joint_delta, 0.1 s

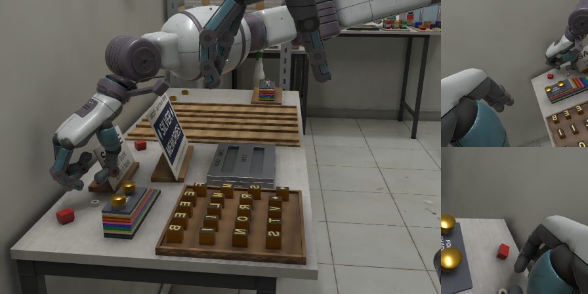R joints 102 -13 -80 33 71 -47 -1, 910 324 41, 1 1 -100, 68 73 1, 10, tips 24 36 133, 26 79 135, 9 54 93. L joints 61 95 -24 127 72 -70 50, 580 469 291, 0 0 -100, -98 -20 0, 119, tips 22 14 152, 30 -130 154, 6 -130 154. Torso joints 442. Base. Camera 545 1114 415, 14 -93 -34, -99 -15 0

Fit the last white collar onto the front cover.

R500501500502499501502500t500501500i500500500m500500500 L500500500500500501500500 B500500500
